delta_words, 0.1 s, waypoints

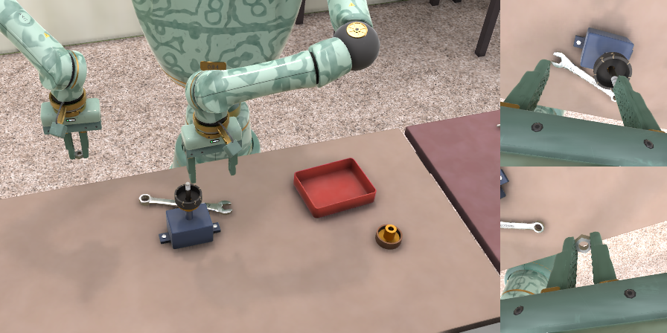R -324 983 1044, 0 100 0, -98 0 -18, 16. L -46 994 1004, 1 100 0, -95 1 -30, 73. Base. Camera 1192, 2 70 72, 100 -3 0

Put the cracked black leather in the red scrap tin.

R down 1 tipaway 0 close 16 L left 48 down 31 away 1 cw 1 B499501500
